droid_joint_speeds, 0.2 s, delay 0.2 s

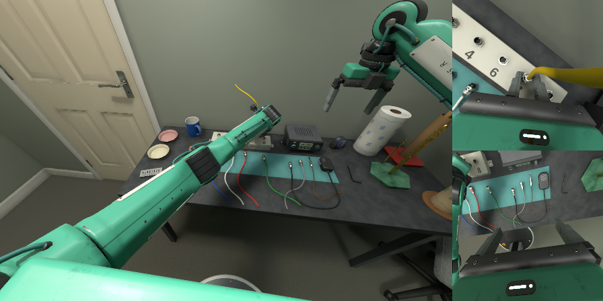R joints 96 46 -69 88 -87 115 -136, 621 -309 349, 0 0 -100, 0 -100 0, 110. L joints 69 -16 -51 32 14 -81 69, 821 -54 60, 44 23 -87, 47 -88 1, 25. Torso joints 562. Camera 138 7 597, 71 9 -70, 12 -99 0

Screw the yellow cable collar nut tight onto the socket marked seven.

[0.00, 0.00, 0.00, 0.00, 0.00, 0.00, 0.00, 0.00, 0.00, 0.00, 0.00, -0.01, 0.00, 0.00, 0.00, 0.77, 0.000]
